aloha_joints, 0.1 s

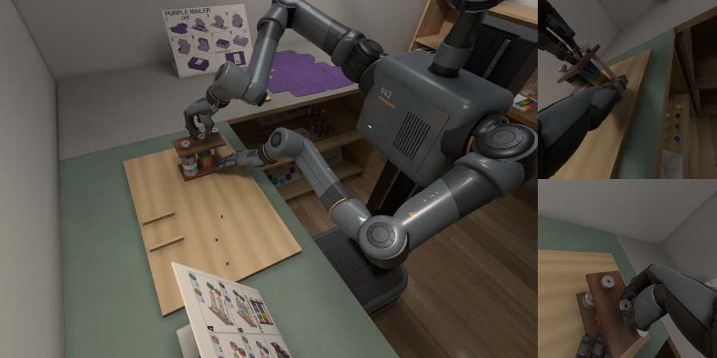R joints 98 86 -106 125 62 -79 113, 564 -313 141, 0 1 -100, 65 -76 0, 17, tips 16 28 124, 25 61 125, 6 61 124, -14 42 56. L joints 58 14 -78 101 26 -65 56, 446 -220 6, 4 -4 -100, -69 72 -6, 28, tips 58 -103 74, 33 -143 96, 6 -153 101, -22 -144 97. Torso joints 573. Base. Camera 707 388 660, -34 -62 -71, -90 44 5
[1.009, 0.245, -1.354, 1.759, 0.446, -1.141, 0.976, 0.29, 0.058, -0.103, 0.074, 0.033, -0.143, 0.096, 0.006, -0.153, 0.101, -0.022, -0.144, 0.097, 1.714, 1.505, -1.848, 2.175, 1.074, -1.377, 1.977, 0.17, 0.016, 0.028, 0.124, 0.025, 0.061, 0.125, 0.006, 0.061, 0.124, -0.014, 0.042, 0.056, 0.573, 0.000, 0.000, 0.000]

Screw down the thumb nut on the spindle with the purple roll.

[1.020, 0.230, -1.353, 1.726, 0.512, -1.163, 0.955, 0.13, 0.059, -0.103, 0.074, 0.033, -0.144, 0.096, 0.006, -0.135, 0.117, -0.022, -0.144, 0.097, 1.715, 1.332, -1.795, 2.022, 1.300, -1.649, 2.353, 0.02, 0.017, 0.042, 0.120, 0.024, 0.053, 0.123, 0.006, 0.057, 0.122, -0.013, 0.042, 0.056, 0.573, 0.000, 0.000, 0.000]
